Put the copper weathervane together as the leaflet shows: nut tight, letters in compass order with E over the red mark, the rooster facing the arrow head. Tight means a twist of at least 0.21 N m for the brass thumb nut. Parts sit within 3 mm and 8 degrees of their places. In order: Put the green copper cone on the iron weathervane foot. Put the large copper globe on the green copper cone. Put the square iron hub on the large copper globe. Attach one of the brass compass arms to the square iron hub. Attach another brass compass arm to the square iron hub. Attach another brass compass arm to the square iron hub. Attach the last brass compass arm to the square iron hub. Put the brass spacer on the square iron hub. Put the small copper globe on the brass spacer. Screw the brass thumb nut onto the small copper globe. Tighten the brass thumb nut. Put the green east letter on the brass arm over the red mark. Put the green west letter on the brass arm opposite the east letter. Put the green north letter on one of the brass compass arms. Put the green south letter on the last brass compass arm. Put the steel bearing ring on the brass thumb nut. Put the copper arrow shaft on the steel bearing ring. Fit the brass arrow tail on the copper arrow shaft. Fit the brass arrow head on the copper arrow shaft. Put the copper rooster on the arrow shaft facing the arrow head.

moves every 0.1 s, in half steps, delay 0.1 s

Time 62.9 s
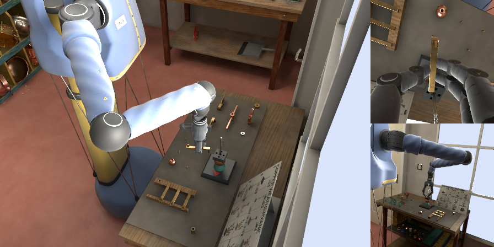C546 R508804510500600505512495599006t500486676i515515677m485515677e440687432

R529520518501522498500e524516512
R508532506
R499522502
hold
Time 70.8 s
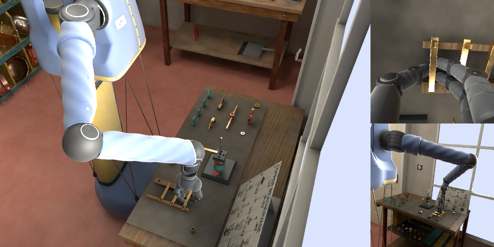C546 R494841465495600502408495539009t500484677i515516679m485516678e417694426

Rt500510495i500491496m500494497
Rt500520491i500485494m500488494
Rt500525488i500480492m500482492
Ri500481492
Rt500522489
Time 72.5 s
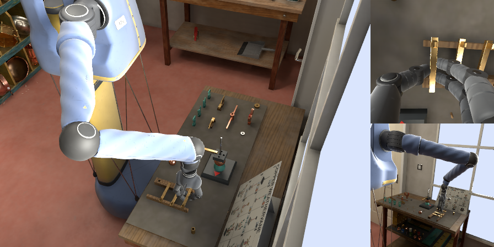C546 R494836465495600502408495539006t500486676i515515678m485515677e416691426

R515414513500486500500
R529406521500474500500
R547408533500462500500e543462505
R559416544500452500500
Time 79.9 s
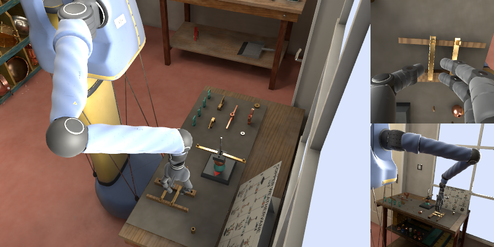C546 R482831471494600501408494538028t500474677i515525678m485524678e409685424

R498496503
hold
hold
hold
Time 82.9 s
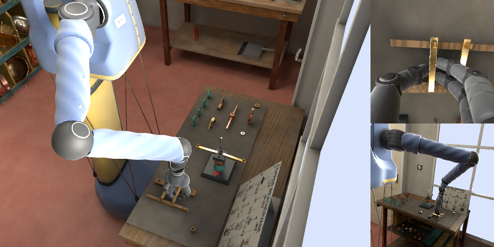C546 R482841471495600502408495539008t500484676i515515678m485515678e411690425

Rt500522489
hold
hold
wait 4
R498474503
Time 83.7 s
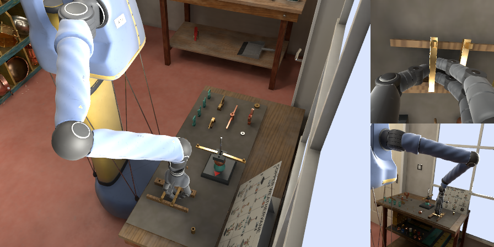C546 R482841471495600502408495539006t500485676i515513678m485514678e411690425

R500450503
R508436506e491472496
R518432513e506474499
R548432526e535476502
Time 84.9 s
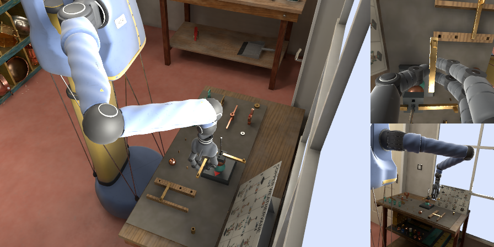C546 R513808488495600502409495540006t500485676i515513678m485514678e437677431

R561484535500502500500
R534512521
R510530507
R497524500
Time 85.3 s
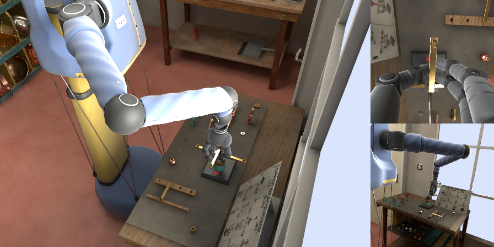C546 R526805495495600502409494542006t500485676i515513678m485514678e450676436

hold
hold
hold
R498502506500502500500
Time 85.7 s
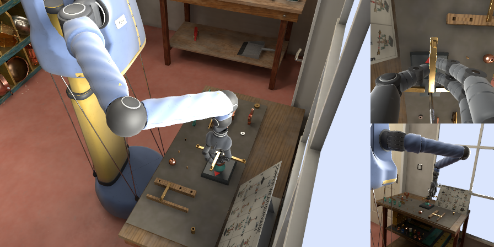C546 R526808495495600502409495541006t500485676i515513678m485514678e451678437

R497508508
R497510505500502500500
R499508504
R499506504
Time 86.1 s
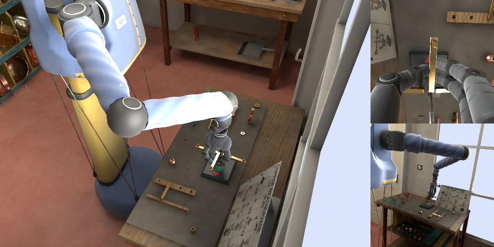C546 R526810496495600502410494543006t500485676i515513678m485514678e451679437

R499504504
hold
R498498503
hold
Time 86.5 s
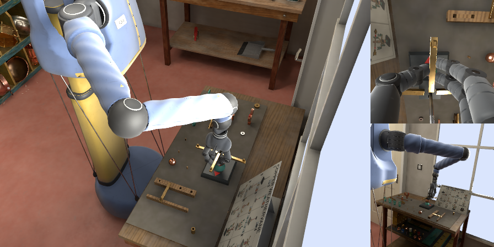C546 R526812496495600502410495543006t500485676i515513678m485514678e451680437

hold
R498504503
R498512503
R499516504
R499514504
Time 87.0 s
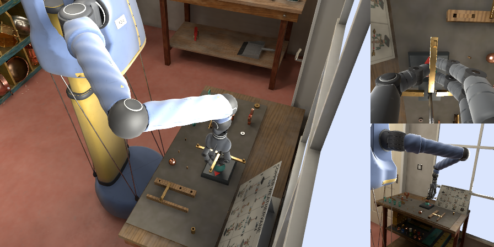C546 R526813496495600502410495543006t500485676i515513678m485514678e452681437

hold
R499498502
hold
hold
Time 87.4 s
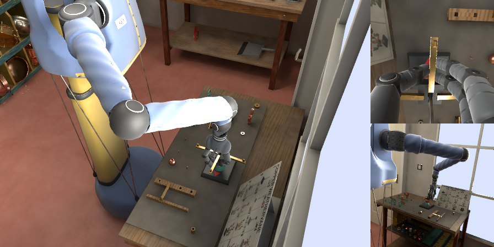C546 R526815496495600502410495543006t500485676i515513678m485514677e452682437

Rt500516493i500485494m500487495
Rt500506498i500495498m500495498
R498498503t500499500i500501500m500501500
Rt500498500i500502500m500502500
Rt500497500i500503500m500503500
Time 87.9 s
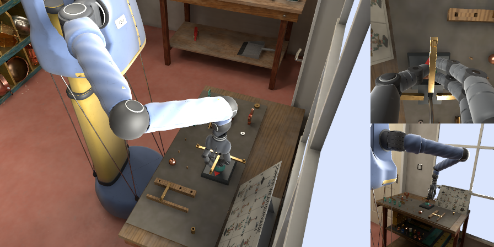C546 R526815496495600502410495543008t500484676i515514678m485514678e452682437

Rt500496500i500504500m500504500
Rt500492500i500508500m500508500
Rt500494500m500506500
hold
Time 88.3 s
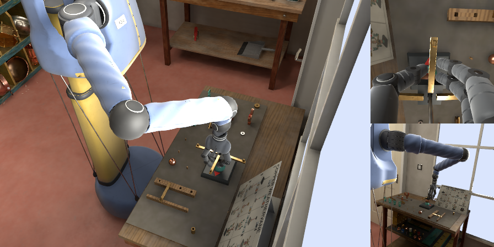C546 R526816496495600502410495543017t500479676i515519679m485519678e452682437

Rm500502500
hold
hold
R499472502t500499500i500501499m500501500e498486499
R493450503e493470495
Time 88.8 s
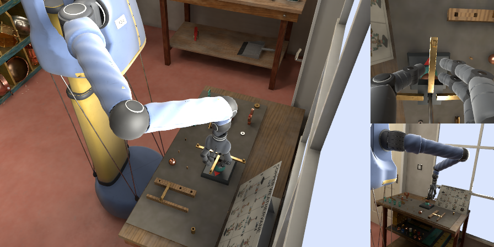C546 R526816496495600502410495543026t500475676i515524679m485523678e452682437

R466452503i500501500e467478484
R432472503e444492475
R410494500e434500473
R397516501500498500500
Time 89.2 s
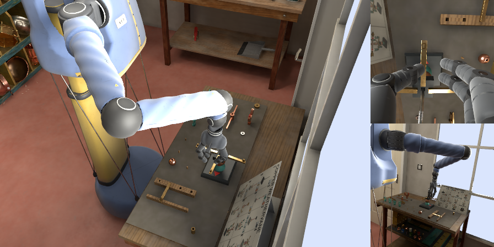C546 R519808496495600502410495543027t500474676i515525678m485524678e445677434

R392526500
R394526501
R397532494500498503500e420514478
R399536483
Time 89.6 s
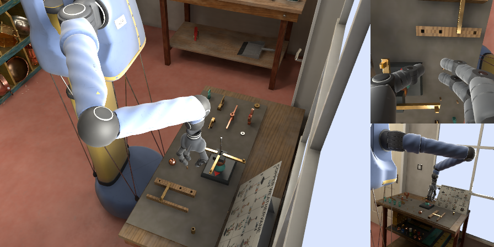C546 R497812495496600502409496542027t500474676i515525678m485524678e429681428

R407542469500498500500
R416546456500498500500
R431548449500496500500
R447544446e427508493
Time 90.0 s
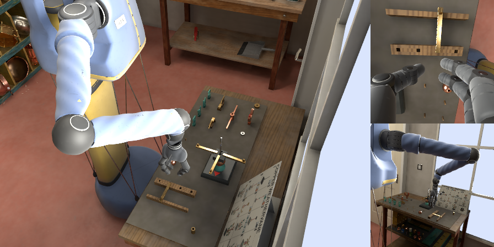C546 R477822488495600502409495540027t500474676i515525678m485524678e411684424

R462536454500498500500e445504495
R478526465e463500496
R488514482
hold
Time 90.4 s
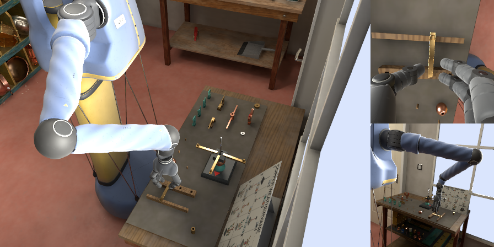C546 R469831477495600502408495539027t500474676i515525678m485524678e400685423

hold
hold
R499510504
R499524502
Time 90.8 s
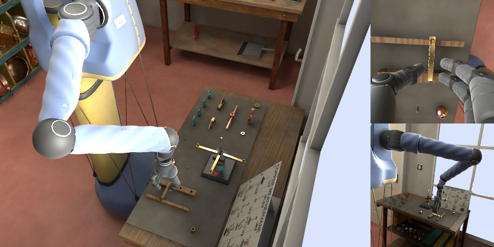C546 R469831476495600502408495539027t500474676i515525678m485524678e399685423

R499530502
R499528502
R499526502
R500522503
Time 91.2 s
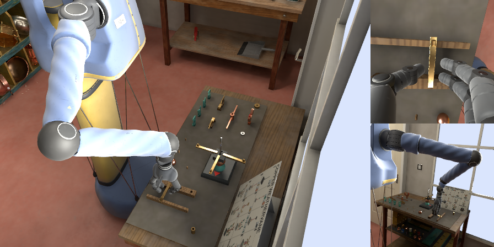C546 R469838476495600502408495539027t500474676i515525678m485524678e402688423

R498512503
hold
hold
hold
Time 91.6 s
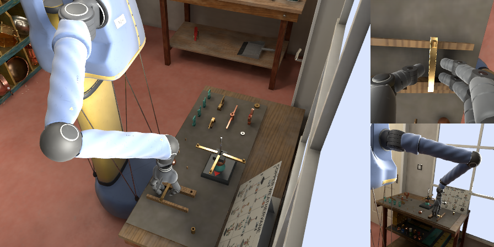C546 R469841476495600502408495539027t500474676i515525678m485524678e403690424

Rt500505500i500494500m500496500
hold
Ri500494500m500496500
Rt500505500i500494500m500496500
Rt500505500i500494500m500496500
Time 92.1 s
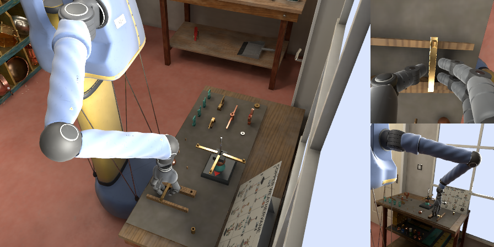C546 R469841476495600502408495539019t500479676i515520678m485521678e403690424

Rt500505500i500494499m500496500
Rt500505500i500494499m500496500
Rt500499500i500499500m500496500
Rt500499500m500496501
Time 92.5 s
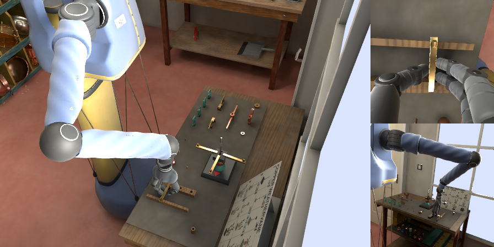C546 R469841476495600502408495539010t500483677i515515678m485516678e403690424

Rt500505498i500496498m500498499
Rt500516494i500489496m500492497
Rt500524489i500483492m500486493
Rt500524488i500481492m500483492
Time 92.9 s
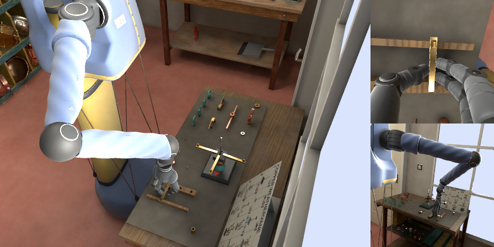C546 R469841476495600502408495539007t500485676i515514678m485515678e403690424

Ri500480491
hold
hold
R500474503
R500452503
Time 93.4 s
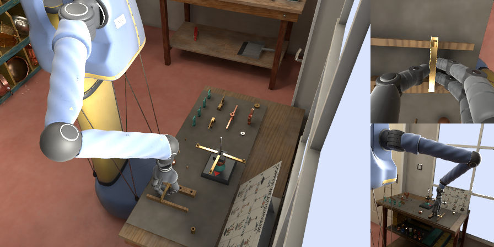C546 R469841476495600502408495539006t500486676i515514678m485514678e403690424

R505434506498508499500e482474497
R515428513498520499500e494472498
R536432525497544500500
R551438536497566500500
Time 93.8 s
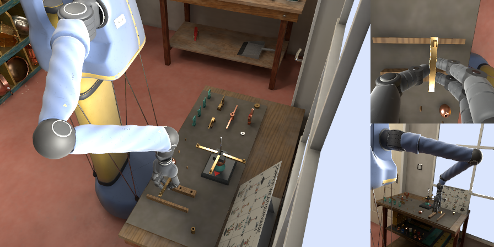C546 R470829477496600501411496545006t500486676i515514678m485514678e400685423

R562442541496576499500
R562444541496578499500e559488507
R561444543497578500500
R559442544497578500500
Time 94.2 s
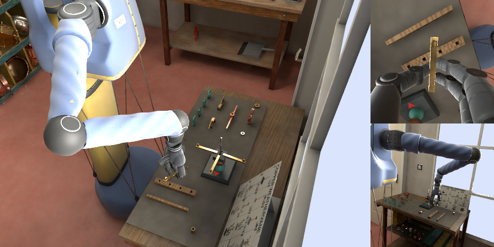C546 R482817485498600501445498584006t500486676i515514678m485514678e410682424

R558442543496580499500
R561442543497580498500e560486513
R561444543498578499500e558482511
R562442541498578499500e561478514
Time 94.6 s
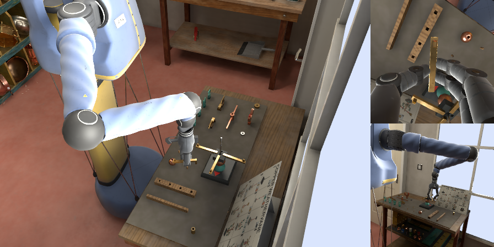C546 R495805494499600500501500600006t500486676i515514678m485514678e423680426

R559444541498578499500
R561440543500578497500
R561442543500580497500
R559444541500580497500e560480523
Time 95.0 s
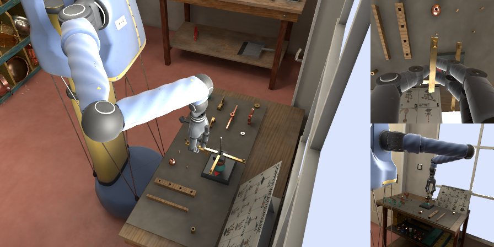C546 R508793503501600500556500583006t500486676i515514678m485514678e436675430

R561444543500578497500
R559444544500578497500
R558446543500578497500e554482523
R561442543501578496500e555472529
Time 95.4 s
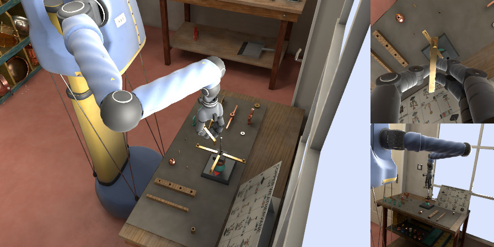C546 R521782512502600499592498538006t500486676i515514678m485514678e450671436

R559454541501576496500e557442533
R557470540501574496500e564408545
R548510536501566496500e561436545
R538556529501554496500e550500533
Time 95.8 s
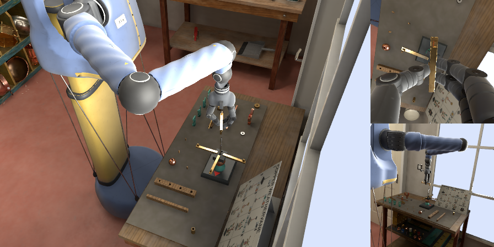C546 R534773521504600497598495483006t500486676i515514678m485514678e464658445

R520592517502532497500
R507606505501512498500
R497604500t500522489m500482492e512572504
R495596504e509564501
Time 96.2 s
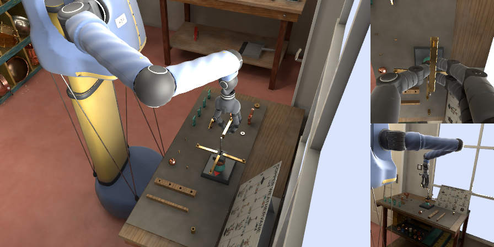C546 R540790524504600497590495457006t500486676i515514678m485514678e472664450

R497576505e500564497
R498552506
R495532504
hold
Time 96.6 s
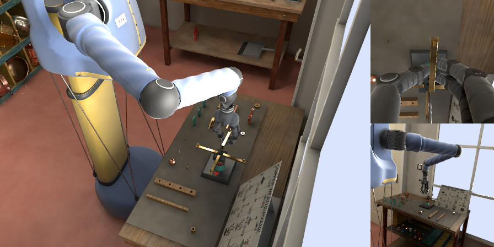C546 R540807525504600497590495457006t500486676i515514678m485514678e475676452

hold
hold
hold
hold
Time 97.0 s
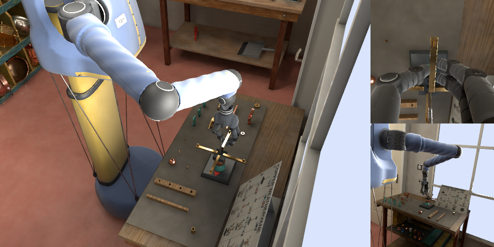C546 R540808524505600497590494458006t500486676i515514678m485514678e474677451

R496502502501502498500
R495506504500504497500
R495508504
R498506503
R497506500
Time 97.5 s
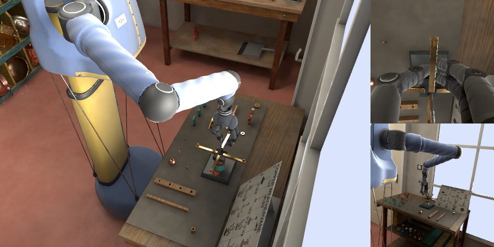C546 R539810524506600497590493456006t500486676i515514678m485514678e474678451

R497504500
hold
R499498502
hold
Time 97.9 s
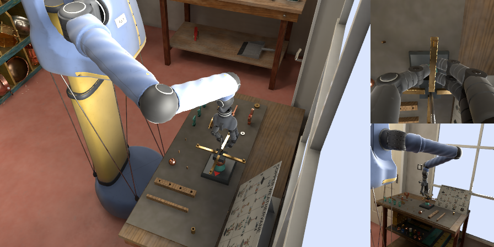C546 R539811524506600497590493456006t500486676i515514678m485514678e473679451

hold
R499504502
R499512502
R499516502
R497514500
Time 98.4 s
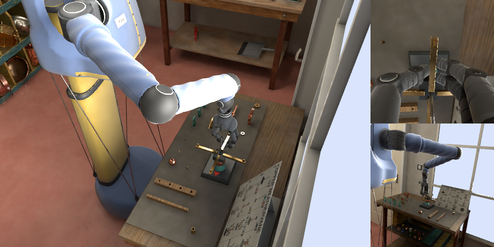C546 R539813524506600497590493456006t500486676i515514678m485514678e474680451

R496508502
hold
hold
hold
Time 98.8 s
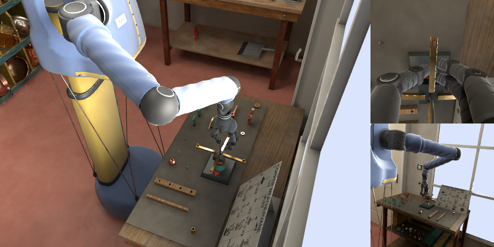C546 R539815524506600497590493456006t500486676i515514678m485514678e474682451

Rt500511495i500490496m500491496
Rt500500499i500499500m500499500
Rt500498500i500501500m500501500
Rt500498500i500503500m500503500
Rt500497500i500504500m500504500
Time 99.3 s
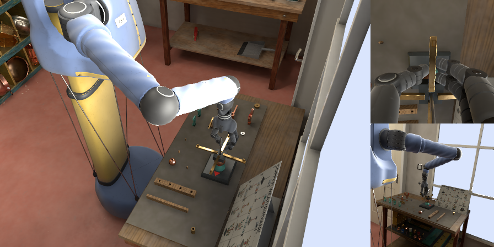C546 R539815524506600497590493456010t500483676i515515678m485516678e474682451

Rt500493500i500508500m500508500
R500496503t500493500
Rm500504500
hold
